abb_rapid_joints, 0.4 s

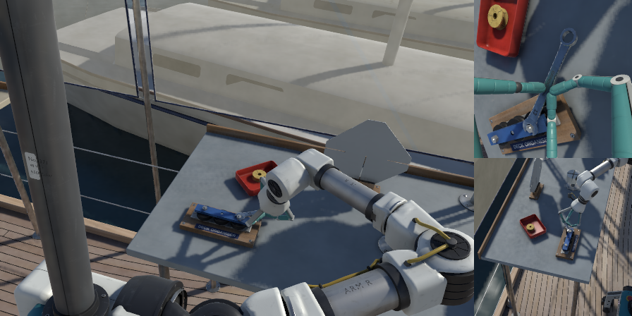R joints 118 61 -112 115 -95 57 27, 583 -168 26, 41 22 -89, -78 -42 -47, 6, tips 0 -19 168, 5 -2 167, -3 -1 166. Torso joints 244. Camera -216 -291 855, 77 20 -61, 28 -96 4
MoveAbsJ [118.0,61.2,-111.6,114.5,-95.4,57.2,27.2], vmax, fine, tool0;
g_MoveTo 5.5;
Set_thumb [0.0,-19.2,167.9];
Set_index [5.1,-1.7,166.6];
Set_middle [-2.7,-1.0,166.4];
Set_torso [243.7];

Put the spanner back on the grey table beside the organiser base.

MoveAbsJ [115.9,61.9,-110.6,111.2,-89.6,54.9,12.2], vmax, fine, tool0;
g_MoveTo 7.7;
Set_thumb [0.0,-1.0,157.3];
Set_index [-13.5,-8.2,154.0];
Set_middle [12.6,-7.2,154.8];
